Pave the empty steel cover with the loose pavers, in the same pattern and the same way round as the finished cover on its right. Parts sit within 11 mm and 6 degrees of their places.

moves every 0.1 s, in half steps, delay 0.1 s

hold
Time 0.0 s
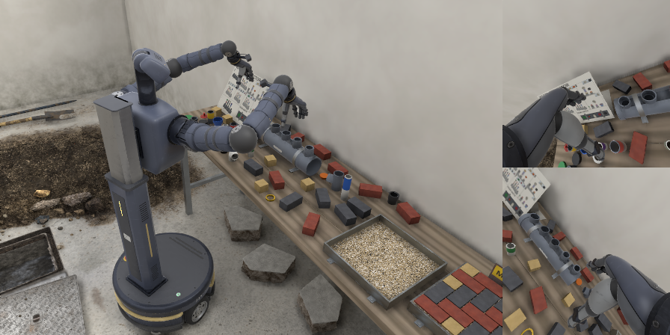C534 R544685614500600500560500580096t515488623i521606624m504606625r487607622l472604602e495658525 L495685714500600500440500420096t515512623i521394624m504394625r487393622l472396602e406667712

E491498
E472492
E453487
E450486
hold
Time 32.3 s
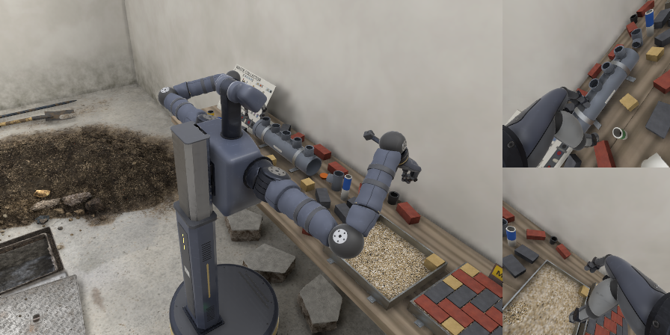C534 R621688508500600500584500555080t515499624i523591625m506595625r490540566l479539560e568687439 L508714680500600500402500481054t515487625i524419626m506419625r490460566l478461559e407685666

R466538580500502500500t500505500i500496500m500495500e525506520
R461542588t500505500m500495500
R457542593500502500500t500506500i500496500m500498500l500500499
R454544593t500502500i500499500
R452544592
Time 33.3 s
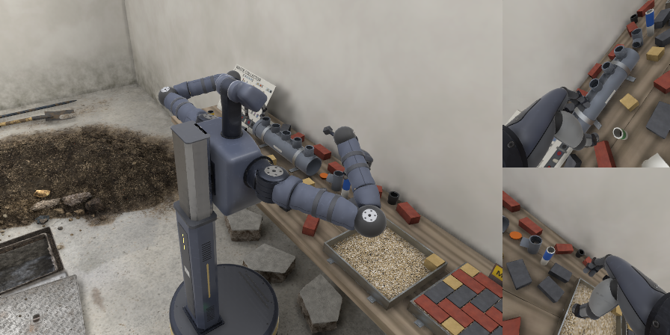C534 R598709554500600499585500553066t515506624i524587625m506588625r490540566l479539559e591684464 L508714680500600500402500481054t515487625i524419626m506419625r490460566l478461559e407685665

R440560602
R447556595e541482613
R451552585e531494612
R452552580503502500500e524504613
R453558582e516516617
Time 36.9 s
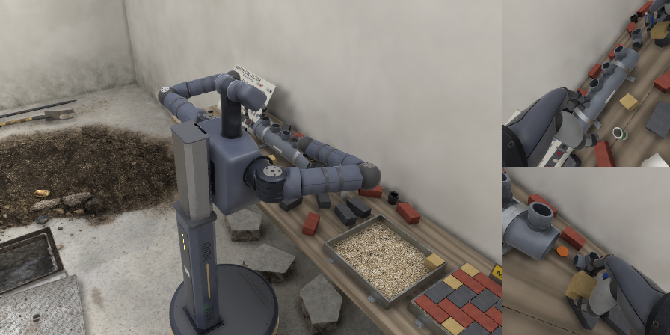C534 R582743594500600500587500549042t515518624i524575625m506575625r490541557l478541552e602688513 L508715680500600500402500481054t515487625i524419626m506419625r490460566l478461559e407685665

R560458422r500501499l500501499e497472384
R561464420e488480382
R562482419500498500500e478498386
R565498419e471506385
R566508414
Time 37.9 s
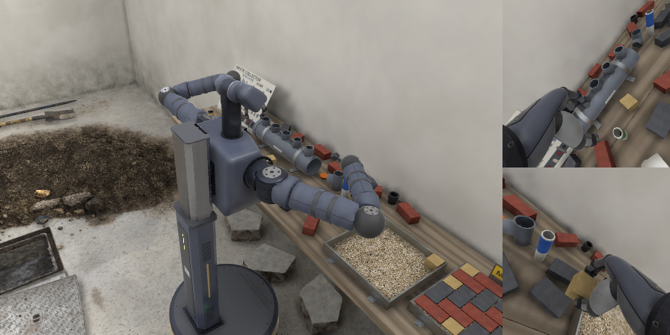C534 R616739549500600500586500552042t515518624i523575625m506575625r490542556l478542551e585689456 L508714680500600500402500481054t515487625i524419626m506419625r490460566l478461559e407685665

R564512417
R564510417
R565510416
R565510416500498500500
R563512414
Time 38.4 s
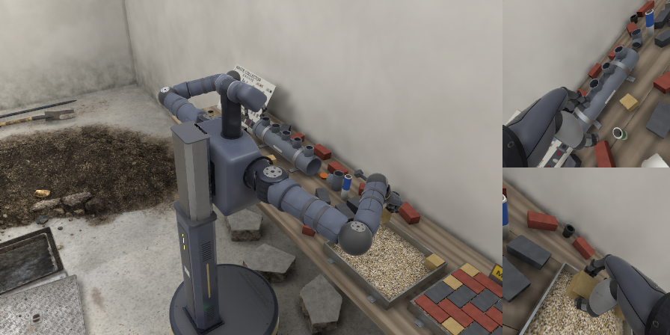C534 R634743527500600500585500553042t515518624i523575625m506575625r490542556l478542551e573690444 L508714680500600500402500481054t515487625i524419626m506419625r490460566l478461559e407685665

R565512416
R565510416
R564510417499498499500
R558512423
R552514434
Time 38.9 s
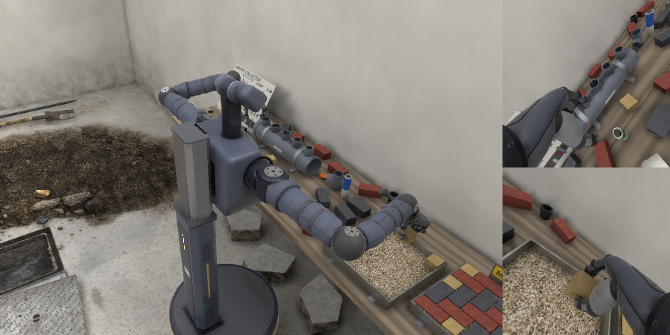C534 R651746504500600500584500554042t515518624i523575625m506575625r490542556l478542551e569691441 L508714680500600500402500481054t515487625i524419626m506419625r490460566l478461559e407685665

R538516451
R524518468
R512510484
R504502496
hold
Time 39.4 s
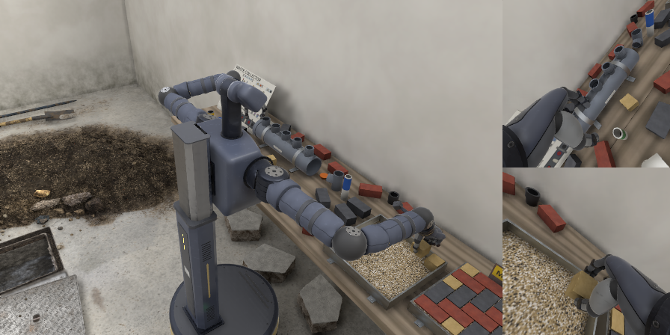C534 R657750496500600500584500554042t515518624i523575625m506575625r490542556l478542551e570691441 L508714680500600500402500481054t515487625i524419626m506419625r490460566l478461559e407685665

hold
R499512501500498500500
R499528501
R499538499
R500538497
R500534497
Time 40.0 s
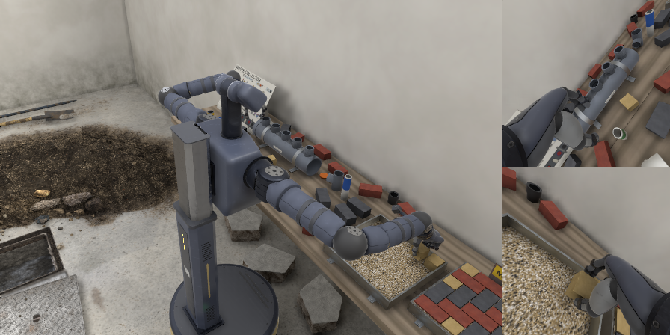C534 R657756496500600500584500555042t515518624i523575625m506575625r490542556l478542551e571692442 L508715680500600500402500481054t515487625i524419626m506419625r490460566l478461559e407685665

R500528497t502530492i499484497m500485496r500501500
R500518497t500510498i500494499m500495499
R501508499t500499500i500501500m500501500r500499500
Rt500498500i500502500m500502500r500499500
R499500499501500499500t500498500i499504500m500503500
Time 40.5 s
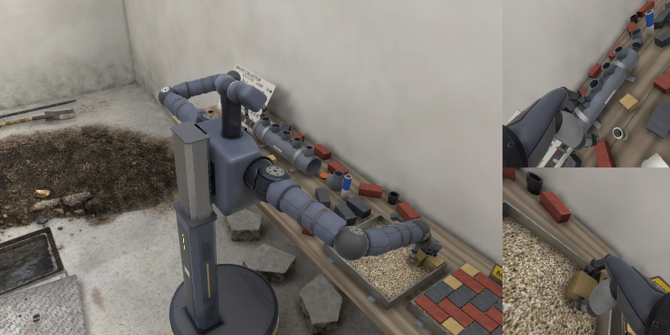C534 R658761496500600500584500555046t515515624i524576626m506576625r490542556l478542551e572692443 L508714680500600500402500481054t515487625i524419626m506419625r490460566l478461559e407685665

R499494499509500487500t500497500i500504500m500504500
R499486499517500475500t500494500i500506500m500506500r500498502l500499501
R499482499520500469500t500496500i500503500m500503500r500499506l501498505
R500482503518500471500t500499500i501500500l500499504
R509490508513500482500t500501500i500499500m500499500r500500504l500499503
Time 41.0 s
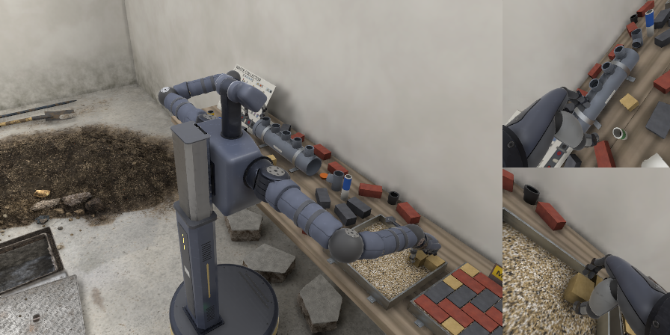C534 R658758496518598511582479553057t515510625i523582626m506582626r491540560l478540554e565691438 L507714680500600500402500481054t515487625i524419626m506419625r490460566l478461559e407685665

R518498513t500502500l500500502
R521500516t500503500r500500502
R522500514t500503500l501500502
R519498512t500503500r500500502
R515500511t500503500r500500502l500500502
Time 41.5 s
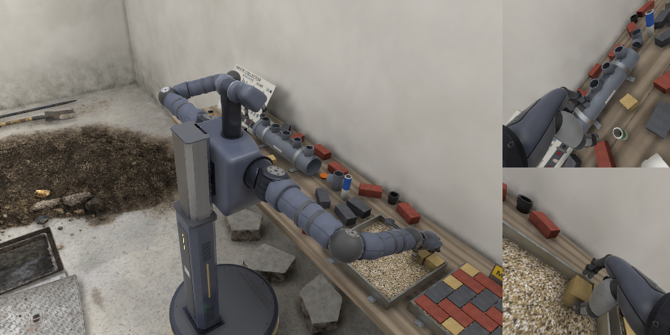C534 R663758500523596515581472552055t515511625i523582626m506581626r491540564l479540557e569692440 L508715680500600500402500481054t515487625i524419626m506419625r490460566l478461559e407685665

R509500505t500503500r500500502l500500502
hold
hold
R499476499t500498500i500504500m500505500
R496456502t500496500i500506500m500506500 L500500500
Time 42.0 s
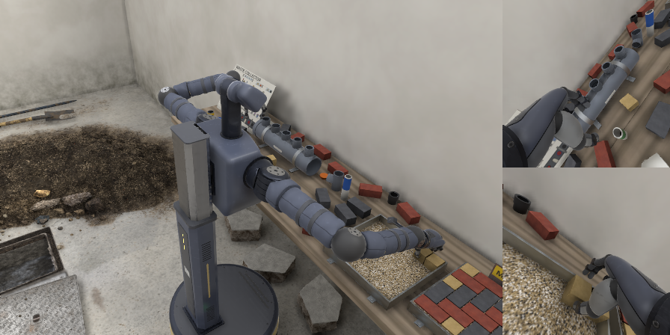C534 R664757500523596515581473552055t515512625i523582626m506582626r491540566l479539559e569692441 L508714680500600500402500481054t515487625i524419626m506419625r490460566l478461559e407685665

R501454525497504503500t500495500
R507466555495508506500
R513482581495512509500
R515494591493514510500
R515500597493514510500
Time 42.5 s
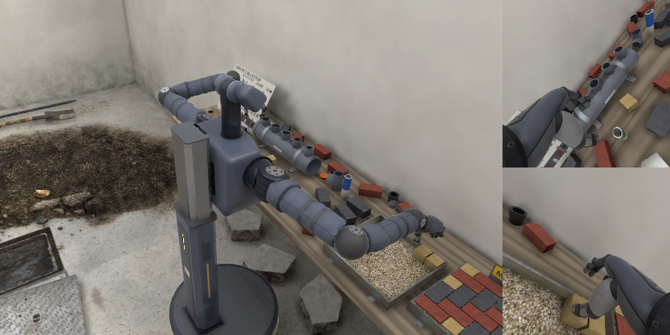C534 R666748513519598511585478548066t515507625i523587626m506587626r491540566l479539559e577693447 L507715680500600500402500481054t515487625i524419626m506419625r490460566l478461559e407685665

R515502597495514512500e565500569
R515502597495514512500
R517500598495514512500
R514504598494514513500
R516506595495514512500
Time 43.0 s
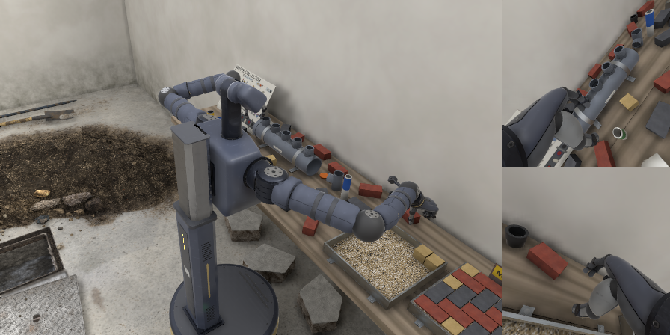C534 R669749539509600504592490537066t515507625i523587626m506587626r491540566l479540559e593693469 L508714680500600500402500481054t515487625i524419626m506419625r490460566l478461559e407686666

R514514586496514510500
R510522573496512510500
R507528552497508506500
R506528532499504501500
R502518513
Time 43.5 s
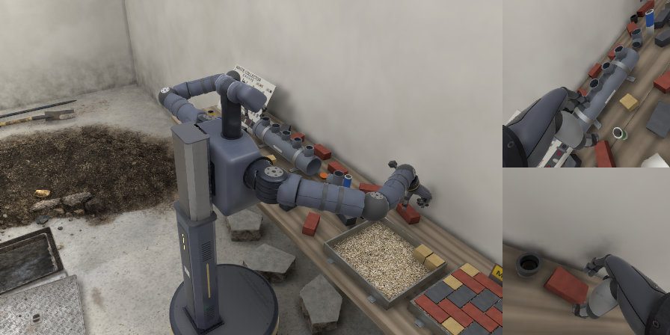C534 R672754558500600500596500527066t515507625i523587626m506587626r491540566l479540559e600696488 L508715680500600500402500481054t515487625i524419626m506419625r490460566l478461559e407686666

R500506503500500500500
hold
R499498501
R499502501
R499524501
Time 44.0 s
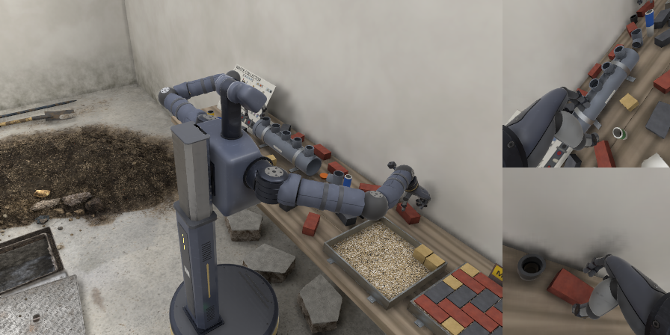C534 R672756560500600500596500527066t515507625i523587626m506587626r491540566l479540559e600696489 L508715680500600500402500481054t515487625i524419626m506419625r490460566l478461559e407686666

R499546499t500504500i500496500m500496500
R499542499t500512500i500489500m500488500
R500528497i500489500m500488500
R500512500t500511500i500488500m500488500
Rt500498500m500494500
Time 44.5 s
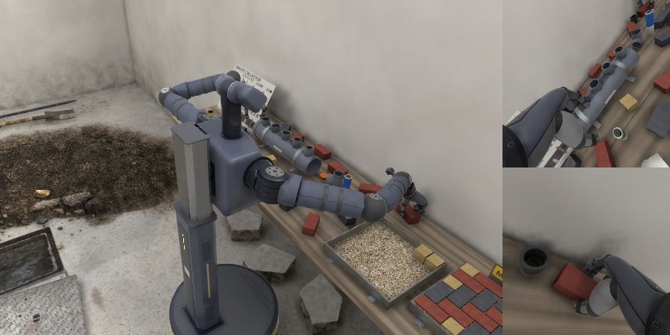C534 R672764559500600500596500527046t515516625i523577626m506577626r491540566l479540559e600700490 L508715680500600500402500481054t515487625i524419626m506419625r490460566l478461559e407686666

Rt500506499i500497499m500496498
Rt502525495i499490498m499489496r500500498l500500498
Rt504542486i498483495m499483493r500500497
Rt505545484i498480495m499480493l501500497
R500496497t505545483i498477494m499477492r500500497
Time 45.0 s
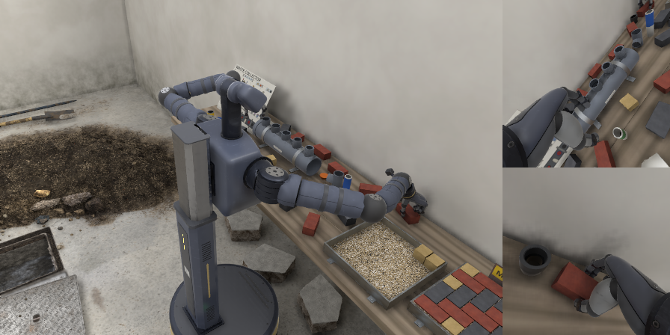C534 R672764559500600500596500527042t515517624i523575625m506575625r491540564l478540557e600700490 L507715680500600500402500481054t515487625i524419626m506419625r490460566l478461559e407686666

R500478492r499500497l501501498
R496458480t504544483l500500498e496474475
R489444461500496500500r500500497l500500498
R481440437500492500500t503543484l500500498
R476448416501490501500t503542485i498477494m500478492r500501497l500501498
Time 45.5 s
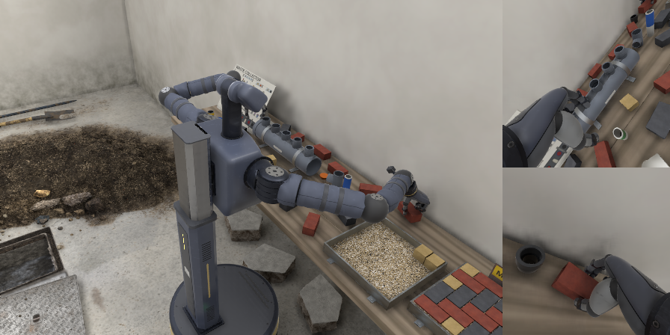C534 R671757553500600499596500529042t516518625i523575625m505575625r490540560l479540554e598695480 L508715680500600500402500481054t515487625i524419626m506419625r490460566l478461559e407685665

R472460405501490501500t503541485i498478494l500501498
R473468401500488500500t503540486i498479495m500479493l500501498
R473470401500488500500t503539487m500480493r500501499
R471474401501488501500t502538487r500501499l500501499
R469478400501488501500i499480495r500501499
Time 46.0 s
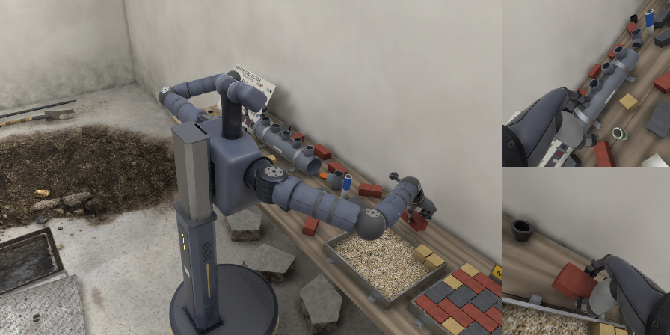C534 R663747527500600500592500539042t515518625i523575626m506575625r490541557l478541551e585692456 L508715680500600500402500481054t515487625i524419626m506419625r490460566l478461559e407685665

R472486397500488500500
R472494397500488500500
R470496395500488500500
R472498397500490500500t503537488m500481494r499501499
R474508407499490501500
